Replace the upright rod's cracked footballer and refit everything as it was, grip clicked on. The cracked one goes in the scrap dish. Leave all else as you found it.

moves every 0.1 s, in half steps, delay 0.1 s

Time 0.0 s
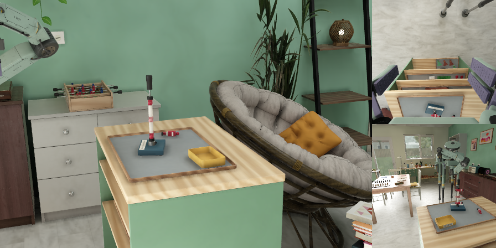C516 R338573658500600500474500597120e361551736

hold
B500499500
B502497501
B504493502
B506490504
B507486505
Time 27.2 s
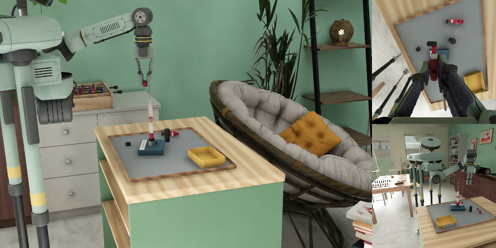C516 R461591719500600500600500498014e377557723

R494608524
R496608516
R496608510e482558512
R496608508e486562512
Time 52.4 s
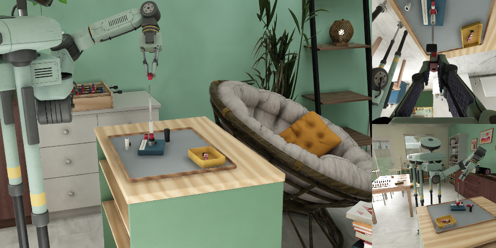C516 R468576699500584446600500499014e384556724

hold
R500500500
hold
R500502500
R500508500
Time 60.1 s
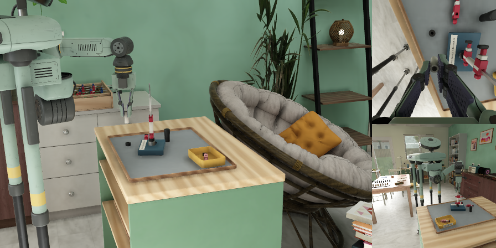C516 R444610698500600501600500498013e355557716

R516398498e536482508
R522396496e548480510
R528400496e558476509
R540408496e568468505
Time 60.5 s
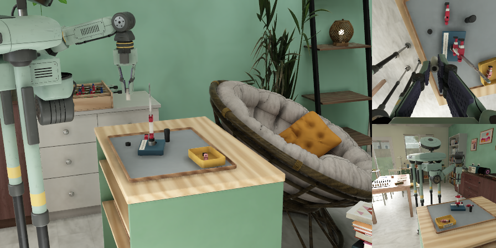C516 R447588698500600500600500498013e363555718

R554418491e576462501
R570448489e584474503
R574478489e578482503
R562500491
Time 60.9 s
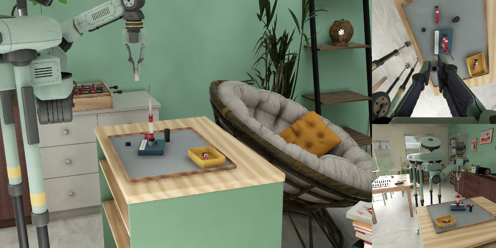C516 R457572696500600500600500498013e379548719

R540512494
R520510498
R506504500
hold
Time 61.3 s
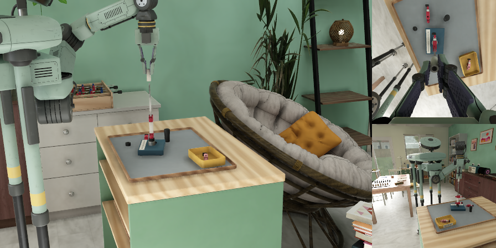C516 R467572695499600500600501498013e388547719

hold
R500508500
R500516500
R500522502
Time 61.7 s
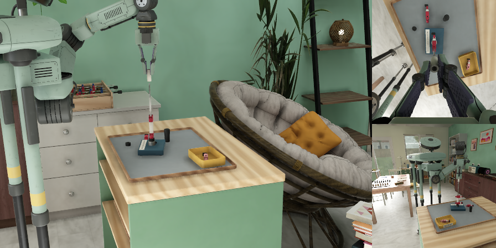C516 R467573694500600500600500498013e387547719

R500526502
R500546500
R500566500
R498586500
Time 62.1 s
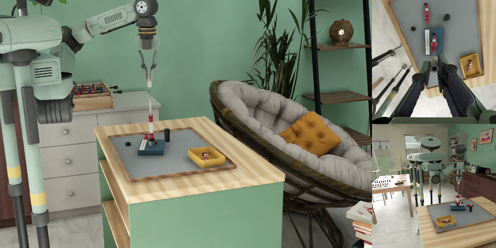C516 R467580695500600500600500498013e386550720

R498594500
R500588500e494542518
R500572500e496540516
R500550500e496526510
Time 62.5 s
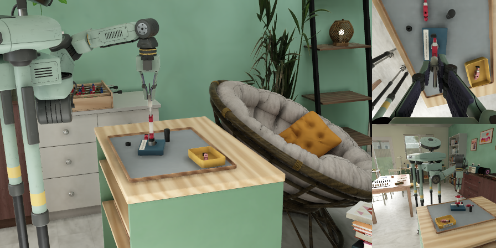C516 R467599695500600500600500498013e384558724

R500528500
R500514500
hold
hold
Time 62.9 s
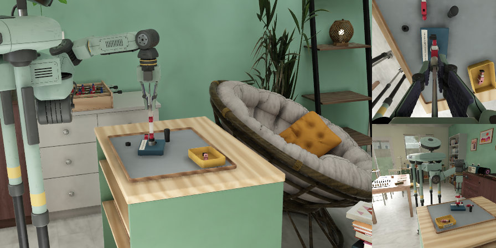C516 R467606695500600500600500498013e384561726

R500500500
hold
hold
hold
R500500500500500500517
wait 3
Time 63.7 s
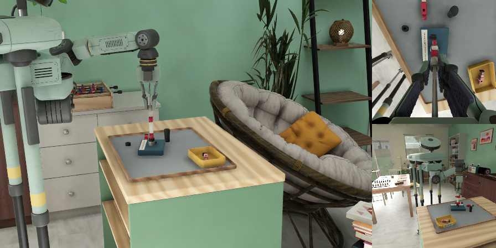C516 R467606695500600500600500498018e384561726

hold
hold
R500494500
R500476500
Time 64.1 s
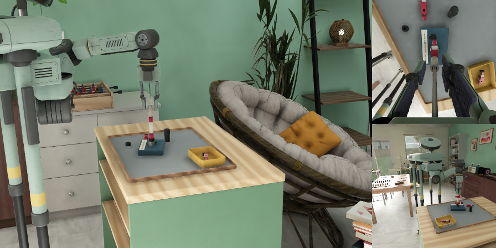C516 R467606695500600500600500498030e384561726

R500452500
R500424500
R500408500
R500406500
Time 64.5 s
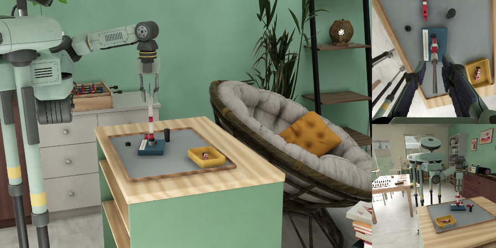C516 R467597695500600500600500498030e384557724

R498424506
R494448522
R488474546e490508504
R483494574
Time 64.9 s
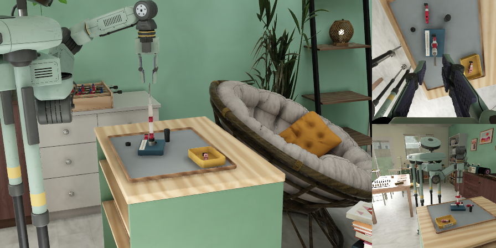C516 R466580697500600500600500498030e385550720

R479516590
R477546588
R481572572e462542512
R487592554e460528504
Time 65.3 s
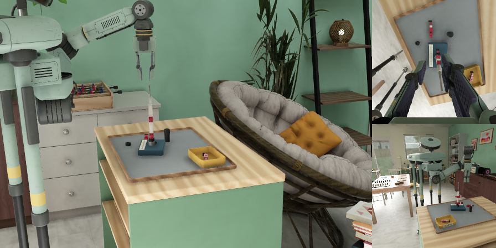C516 R462583714500600500600500498030e379557723

R490600540e464530504
R494604526
R496608518
R496608512
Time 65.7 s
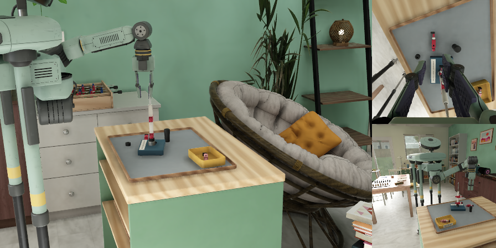C516 R460604723500600500600500498030e373565725

R496604508
R498604504
R500592502
R500568500
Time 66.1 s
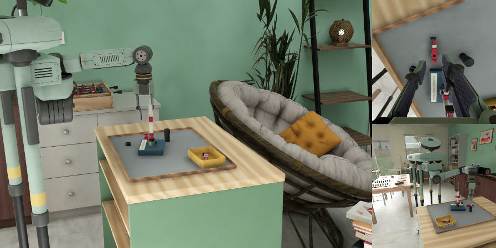C516 R459627725500600500600500498030e370575727

R500542500
R500520500
hold
hold
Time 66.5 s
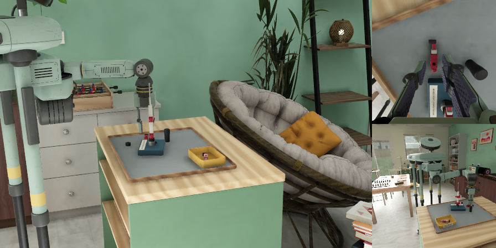C516 R460638725500600500600500498030e369580728

hold
hold
R500518500
R500536500e498528504
R500542500e500530504
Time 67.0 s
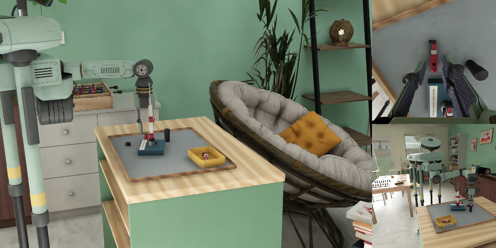C516 R459639725500600500600500498030e369581728

R500534498e500518502
R500520500
hold
R500500500
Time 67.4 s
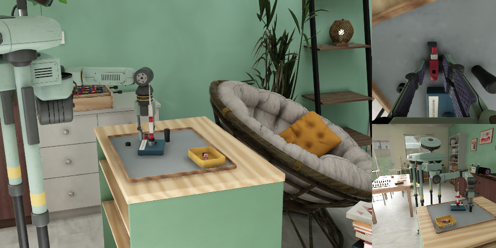C516 R459646725500600500600500498030e369585729

R500498500500500500479
hold
R500500500
hold
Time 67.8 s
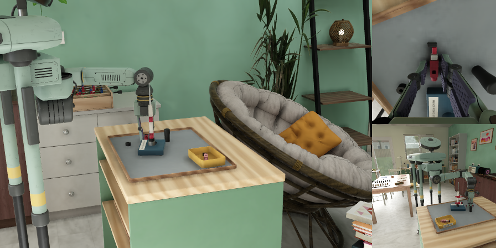C516 R459646725500600500600500498021e369585729

hold
hold
hold
hold
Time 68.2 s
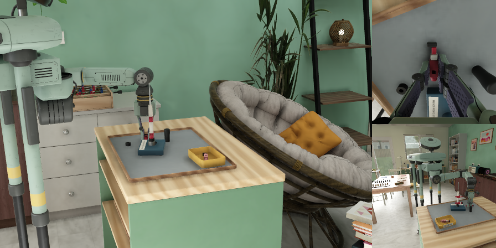C516 R459646725500600500600500498014e369585729

R500482500
R500460500
R500430500
R502410500
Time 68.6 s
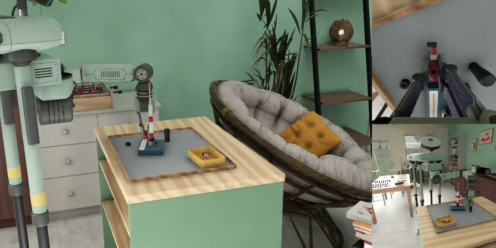C516 R459641725500600500600500498014e369583729

R502396498
R502394494
R502394492
R502394490
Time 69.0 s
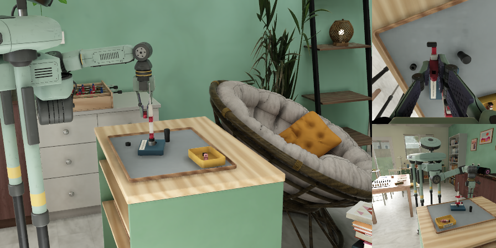C516 R460618724500600500600500498014e370572727

R504396486e516456490
R506396480
R508398474
R512402464
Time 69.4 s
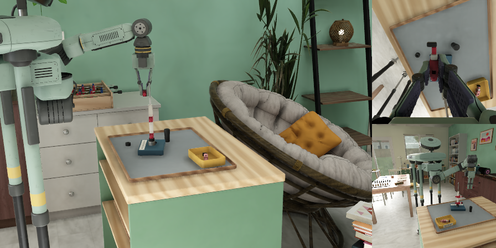C516 R461596721500600500600500498014e373562724

R515410448
R517426434
R521456422
R523484418
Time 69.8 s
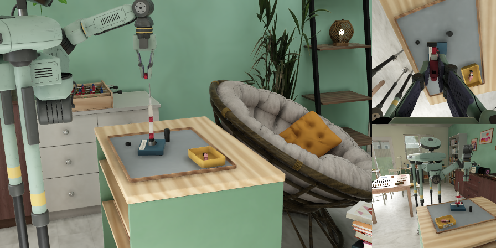C516 R464578709500600501600500498014e379550720

R519504434
R512512458
R504510482
hold
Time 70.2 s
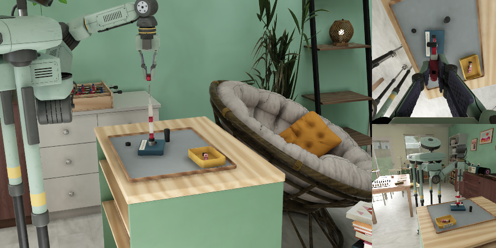C516 R467578696499600501600501498014e384545717

hold
hold
R502508500
R502516500
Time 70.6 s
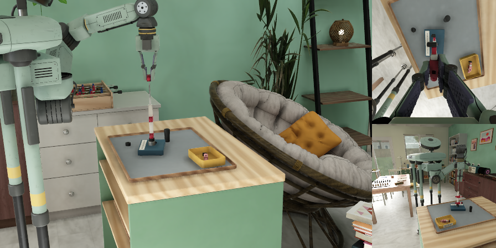C516 R467579696500600500600500498014e384545718

R500522500
R498528502
R500548502e494526514
R500566500e494534518
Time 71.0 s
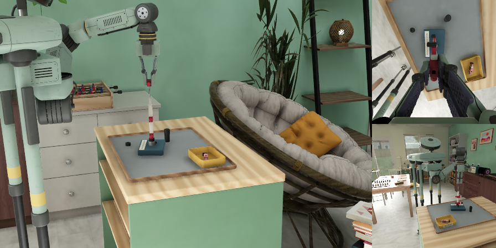C516 R467584696500600500600500498014e383547718

R500574500
R500568500
R500546500
R500530500
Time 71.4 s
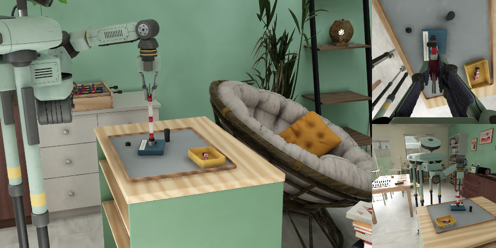C516 R467599696499600500600501498014e382553722

hold
R500504500
hold
R500502500
R500500500
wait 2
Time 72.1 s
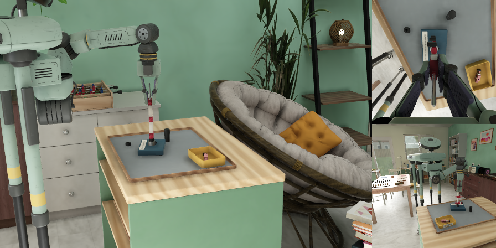C516 R467601696500600500600500498014e382555722

hold
R500500500500500500523
hold
hold
hold
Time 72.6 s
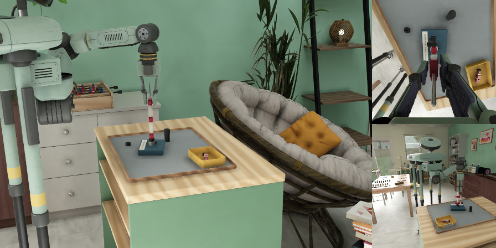C516 R467601696500600500600500498026e382555722

hold
hold
hold
R500486500
R500466500
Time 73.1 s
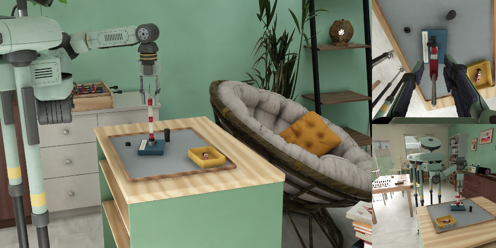C516 R467601696500600500600500498037e382555722

R500436500
R500414500
R500414500
R498426500
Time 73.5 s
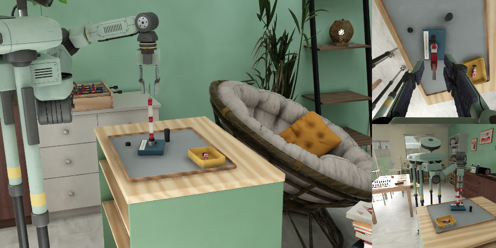C516 R467589696500600500600500498037e383550720

R480446512
R458468526
R436496539e440526505
R424522545e426544509
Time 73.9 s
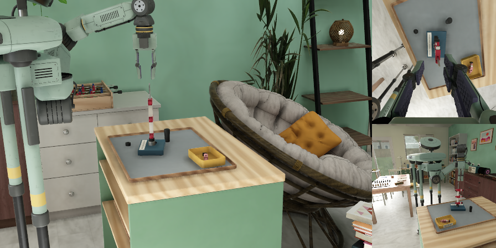C516 R463577699500600500600500498037e380546717

R428552543e424554511
R442578535
R458596524
R470602518
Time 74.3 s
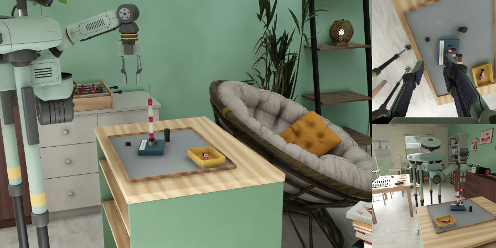C516 R448587708500600500600500498037e364557719

R480606512e456532494
R484608508e462522490
R488606506
R494606504
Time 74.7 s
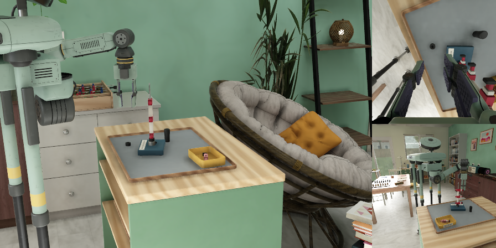C516 R443610711500600500600500498037e355566719

R496604502
R498600500
R498580500
R500556500
